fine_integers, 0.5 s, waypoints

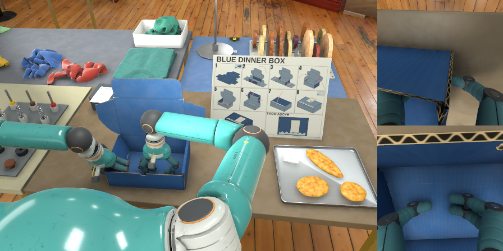R 462 -60 2, 0 1 -100, 0 100 1, 28, tips 0 -23 129, 12 22 131, -12 22 131. L 444 86 18, 29 -20 -94, 7 98 -18, 25, tips 0 25 128, 12 -18 131, -12 -16 130. Base. Camera -206 -256 805, 75 10 -65, 9 -99 -5
46220,-5955,211,9,31367,221,2785,0,-2269,12925,1152,2225,13063,-1152,2226,13069,44420,8552,1751,645,28278,-2757,2519,0,2489,12846,1151,-1849,13055,-1152,-1631,12960,0,0,0

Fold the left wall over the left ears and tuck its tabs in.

46143,-6006,-1023,20,31431,89,3914,0,-2570,13125,1152,3293,13632,-1151,2802,13450,44644,8653,1538,636,28209,-2826,457,0,1216,12419,1152,-595,12539,-1152,-653,12646,-2,-13,-2
